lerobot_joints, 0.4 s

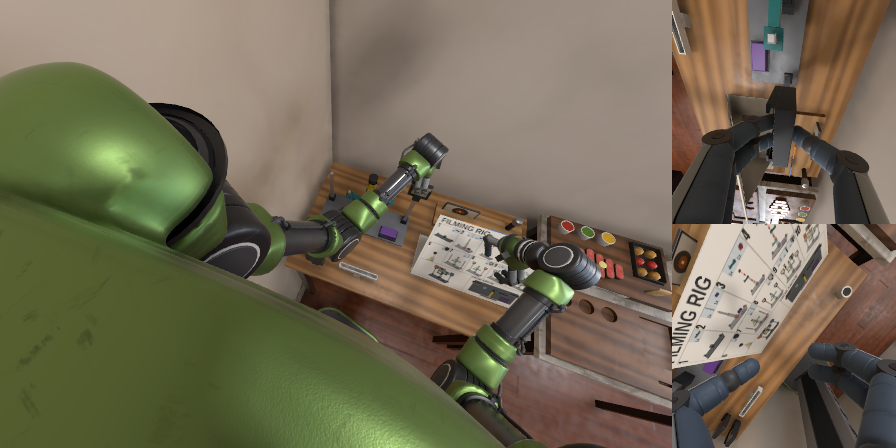R joints 6 5 113 31 -93 126, 524 -219 320, 5 -6 -100, -58 -81 2, 46, tips 0 -32 129, 12 31 131, -12 31 131. L joints -12 26 78 -10 -68 -148, 677 82 290, -1 -18 -98, 97 25 -5, 12, tips 0 14 144, 12 -15 146, -12 -15 146. Torso joints 825. Base. Camera 85 35 1029, 35 26 -90, 58 -81 0
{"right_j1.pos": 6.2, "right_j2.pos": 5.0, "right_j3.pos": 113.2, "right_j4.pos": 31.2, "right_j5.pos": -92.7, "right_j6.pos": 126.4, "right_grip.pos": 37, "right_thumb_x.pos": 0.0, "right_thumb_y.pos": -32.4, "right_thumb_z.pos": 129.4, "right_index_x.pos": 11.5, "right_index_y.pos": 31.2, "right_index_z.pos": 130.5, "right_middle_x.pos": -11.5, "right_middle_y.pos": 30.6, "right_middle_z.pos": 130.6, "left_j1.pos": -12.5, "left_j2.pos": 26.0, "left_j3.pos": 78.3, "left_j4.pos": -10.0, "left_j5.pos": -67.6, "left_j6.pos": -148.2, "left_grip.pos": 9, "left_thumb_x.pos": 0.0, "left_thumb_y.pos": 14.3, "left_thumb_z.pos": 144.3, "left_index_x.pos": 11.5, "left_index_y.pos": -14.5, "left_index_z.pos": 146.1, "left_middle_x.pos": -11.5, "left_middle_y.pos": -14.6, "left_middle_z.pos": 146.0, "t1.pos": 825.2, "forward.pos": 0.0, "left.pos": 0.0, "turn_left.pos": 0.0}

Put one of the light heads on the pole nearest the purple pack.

{"right_j1.pos": 6.2, "right_j2.pos": 5.0, "right_j3.pos": 113.2, "right_j4.pos": 31.2, "right_j5.pos": -92.7, "right_j6.pos": 126.4, "right_grip.pos": 37, "right_thumb_x.pos": 0.0, "right_thumb_y.pos": -33.1, "right_thumb_z.pos": 129.2, "right_index_x.pos": 11.5, "right_index_y.pos": 31.3, "right_index_z.pos": 130.4, "right_middle_x.pos": -11.5, "right_middle_y.pos": 30.1, "right_middle_z.pos": 130.3, "left_j1.pos": -12.5, "left_j2.pos": 25.6, "left_j3.pos": 75.4, "left_j4.pos": -10.4, "left_j5.pos": -64.3, "left_j6.pos": -147.5, "left_grip.pos": 0, "left_thumb_x.pos": 0.0, "left_thumb_y.pos": -6.9, "left_thumb_z.pos": 134.2, "left_index_x.pos": 11.5, "left_index_y.pos": 6.2, "left_index_z.pos": 136.2, "left_middle_x.pos": -11.5, "left_middle_y.pos": 6.2, "left_middle_z.pos": 136.2, "t1.pos": 825.2, "forward.pos": -0.3, "left.pos": 0.1, "turn_left.pos": 0.0}
